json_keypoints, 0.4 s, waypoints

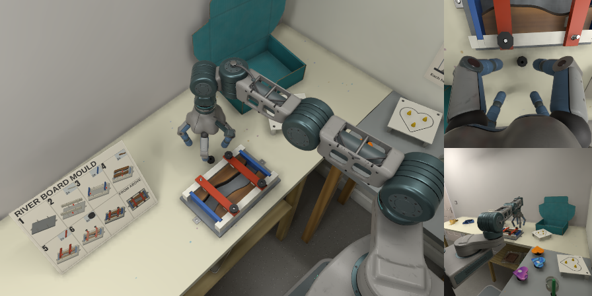R 666 34 58, -3 4 -100, 69 72 1, 86, tips 0 -53 157, 52 0 157, 0 53 157, -53 0 158. Base. Camera 111 435 1049, 43 -35 -83, -65 -76 -1
{"arm": {"points": [668.9, 29.1, 177.9, 629.2, -4.2, 57.3, 702.4, 72.6, 58.7], "thumb": [0.0, -52.5, 157.3], "index": [52.0, 0.0, 157.2], "middle": [0.0, 52.6, 157.4], "ring": [-53.2, 0.0, 157.9]}, "base": [0.0, 0.0, 0.000]}

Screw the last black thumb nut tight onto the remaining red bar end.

{"arm": {"points": [661.9, 27.8, 167.9, 628.3, -13.3, 48.0, 696.4, 67.8, 47.9], "thumb": [0.0, -52.1, 157.0], "index": [51.9, 0.0, 157.4], "middle": [0.0, 52.4, 157.5], "ring": [-53.5, 0.0, 157.8]}, "base": [-0.1, 0.0, 0.000]}
